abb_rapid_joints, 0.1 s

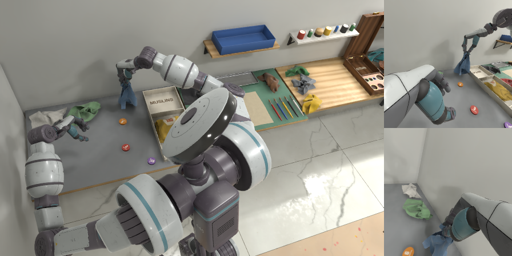R joints 74 41 -54 86 56 -62 23, 860 -198 247, 2 12 -99, 96 27 5, 0, tips 21 47 154, 30 64 155, 6 61 153. L joints 45 32 -21 97 73 -72 12, 695 119 201, -27 -55 -79, -90 43 1, 45, tips 21 -26 153, 30 -91 154, 6 -91 154. Torso joints 524. Base. Camera -303 412 1531, 43 -44 -78, -61 -79 10
T_ROB_R: MoveAbsJ [74.4,40.5,-53.9,85.9,55.8,-61.6,23.1], vmax, fine, tool0;
T_ROB_R: g_MoveTo 0.0;
T_ROB_R: Set_thumb [21.0,47.3,154.0];
T_ROB_R: Set_index [29.6,64.2,155.3];
T_ROB_R: Set_middle [6.3,61.4,152.8];
T_ROB_L: MoveAbsJ [44.7,32.2,-21.5,97.5,73.4,-71.8,12.4], vmax, fine, tool0;
T_ROB_L: g_MoveTo 44.8;
T_ROB_L: Set_thumb [21.2,-25.6,153.0];
T_ROB_L: Set_index [29.8,-90.7,154.2];
T_ROB_L: Set_middle [5.6,-90.9,154.3];
Set_torso [523.8];
Set_base [0.0,0.0,0.0];

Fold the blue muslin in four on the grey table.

T_ROB_R: MoveAbsJ [75.7,41.6,-52.9,87.7,58.3,-62.1,25.6], vmax, fine, tool0;
T_ROB_R: Set_thumb [25.7,81.8,139.2];
T_ROB_R: Set_index [28.5,39.9,144.3];
T_ROB_R: Set_middle [6.8,54.5,149.3];
T_ROB_L: MoveAbsJ [44.6,32.2,-21.5,97.4,73.4,-71.8,12.4], vmax, fine, tool0;
T_ROB_L: g_MoveTo 45.0;
T_ROB_L: Set_thumb [21.4,-25.8,153.0];
T_ROB_L: Set_index [29.8,-90.3,154.2];
T_ROB_L: Set_middle [5.7,-90.6,154.2];
